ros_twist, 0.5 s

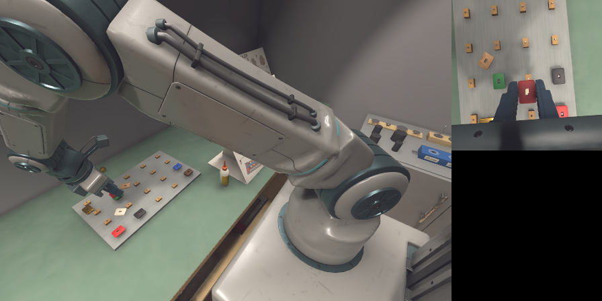R 565 178 104, 2 -41 -91, -100 -3 0, 22. Base. Camera 82 300 562, 46 -63 -62, -80 -60 1

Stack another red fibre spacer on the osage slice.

twist: {linear: {x: 0.015, y: -0.221, z: 0.091}, angular: {x: 0.00, y: 0.00, z: -0.02}}
gripper: {position: 0.013}
cmd_vel: {linear: {x: 0.000, y: 0.000}, angular: {z: 0.000}}
